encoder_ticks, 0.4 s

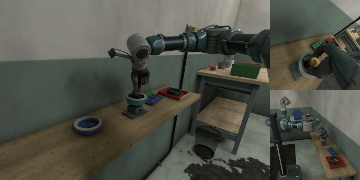R joints 98 44 -101 108 60 -102 118, 565 -200 964, 0 -2 -100, 55 -83 1, 40, tips 11 19 124, 24 74 125, 6 75 126, -10 41 59, -22 41 53. Torso joints 668. Base. Camera 166 260 1165, 63 -71 -31, -74 -67 5
3168,2552,895,3278,2735,889,3390,40,11,19,124,24,74,125,6,75,126,-10,41,59,-22,41,53,668,0,0,2048

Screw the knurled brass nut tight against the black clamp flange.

3168,2553,896,3277,2735,889,3390,38,14,19,124,23,73,125,6,73,125,-10,40,66,-21,39,59,668,0,0,2048
